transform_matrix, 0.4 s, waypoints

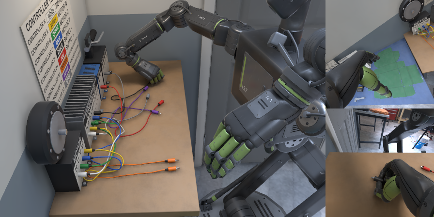R 287 -516 856, -29 -31 -91, -73 68 0, 3, tips 18 33 106, 19 57 108, 7 44 73, -10 40 65, -21 39 59. L 329 333 1232, 0 0 -100, -100 0 0, 96, tips 15 12 123, 21 -106 124, 4 -106 125, -13 -107 122, -28 -104 102. Base. Camera 548 653 1634, -19 -76 -63, -97 26 -2
right matrix: -0.613 -0.734 -0.291 0.287 -0.666 0.679 -0.309 -0.516 0.424 0.005 -0.906 0.856; gripper: 0.003; thumb: 0.018 0.033 0.106; index: 0.019 0.057 0.108; middle: 0.007 0.044 0.073; ring: -0.010 0.040 0.065; little: -0.021 0.039 0.059
left matrix: 0.001 -1.000 -0.001 0.329 -1.000 -0.001 -0.002 0.333 0.002 0.001 -1.000 1.232; gripper: 0.096; thumb: 0.015 0.012 0.123; index: 0.021 -0.106 0.124; middle: 0.004 -0.106 0.125; ring: -0.013 -0.107 0.122; little: -0.028 -0.104 0.102
base: 0.000 0.000 0.000

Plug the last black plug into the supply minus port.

right matrix: -0.613 -0.735 -0.292 0.288 -0.667 0.679 -0.309 -0.518 0.425 0.005 -0.905 0.868; gripper: 0.000; thumb: 0.018 0.040 0.102; index: 0.020 0.050 0.103; middle: 0.007 0.044 0.069; ring: -0.009 0.040 0.061; little: -0.020 0.040 0.055
left matrix: 0.001 -1.000 0.000 0.329 -1.000 -0.001 -0.003 0.333 0.003 0.000 -1.000 1.232
